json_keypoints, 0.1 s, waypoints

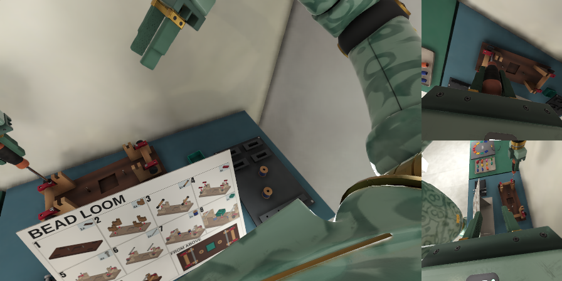R 414 -100 468, 0 71 -70, 100 0 0, 44. L 587 253 230, 1 0 -100, 14 -99 0, 29. Base. Head -31 50. Camera 106 -39 607, 55 -32 -77, -51 -86 0
{"right": {"points": [414.2, -185.3, 552.1, 382.1, -99.7, 468.1, 446.2, -99.8, 468.0]}, "left": {"points": [585.0, 253.0, 349.7, 590.2, 229.1, 229.7, 583.4, 277.6, 229.7]}, "base": [0.0, 0.0, 0.000], "head": [-0.535, 0.881]}

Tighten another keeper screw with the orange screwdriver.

{"right": {"points": [414.3, -184.9, 552.3, 382.3, -99.4, 468.1, 446.4, -99.6, 467.9]}, "left": {"points": [585.2, 254.4, 347.8, 584.4, 235.1, 227.8, 589.5, 273.5, 227.9]}, "base": [-0.1, 0.0, 0.000], "head": [-0.553, 0.865]}
